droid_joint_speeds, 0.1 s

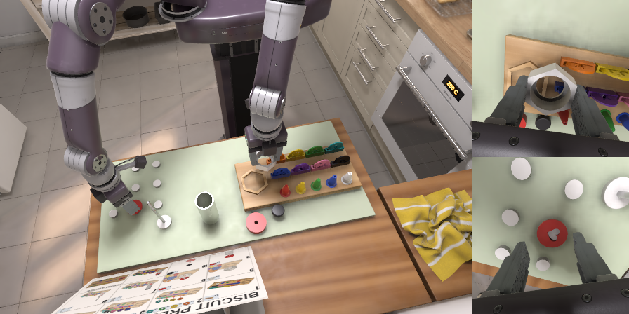R joints 33 63 23 65 0 29 27, 454 -447 67, 1 0 -100, 87 50 0, 58. L joints -33 47 34 70 0 29 33, 431 -53 114, 0 0 -100, 0 100 0, 56. Torso joints 897. Base. Camera 824 -169 776, -53 5 -85, 19 98 -6

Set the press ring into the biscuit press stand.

[0.00, -0.01, 0.00, 0.01, 0.00, -0.01, 0.00, 0.38, -0.09, 0.71, -0.32, -0.68, 0.00, 0.28, 0.09, 0.47, 0.001, 0.000, 0.000, 0.00]
